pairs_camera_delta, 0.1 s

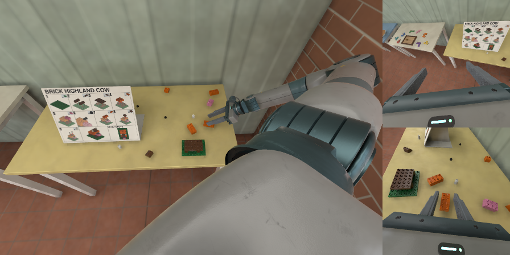R 106 -46 917, -73 27 62, 18 -81 56, 48. L -570 141 126, -44 -1 90, 86 -28 42, 128. Base. Head -43 55. Camera 779, 0 -57 -82

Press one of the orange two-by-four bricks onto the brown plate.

R: position x=+0 y=+13 z=+19 grip=-6 | L: position x=+0 y=+0 z=+0 | base forward=+0 left=+0 turn_left=+0.0 | head pan=+0.2 tilt=+0.0
